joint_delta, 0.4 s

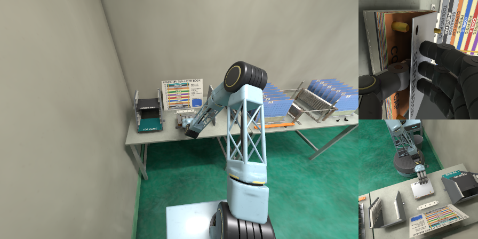R joints 17 51 26 121 13 -51 -27, 829 43 87, 86 -1 -50, 50 2 86, 0, tips 0 -13 176, 30 10 177, 0 9 177, -30 8 176. Torso joints 499. Base. Head -6 43. Camera 23 194 876, 73 -8 -68, -11 -99 0

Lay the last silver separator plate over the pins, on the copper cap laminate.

R501493500515500495502503t500497499i500503500m500504500r500503500 B500500500 E500500
